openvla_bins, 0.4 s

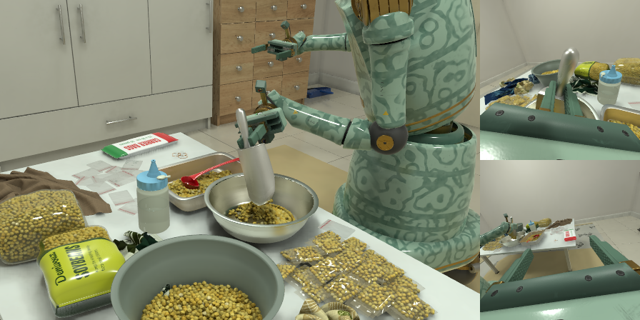R 99 -400 1707, -68 34 -65, -74 -31 60, 110. L 16 -42 1018, -36 45 -82, -86 18 48, 17. Camera 559, 3 -92 -40

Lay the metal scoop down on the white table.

128 128 128 128 128 128 255 138 129 144 93 116 150 0
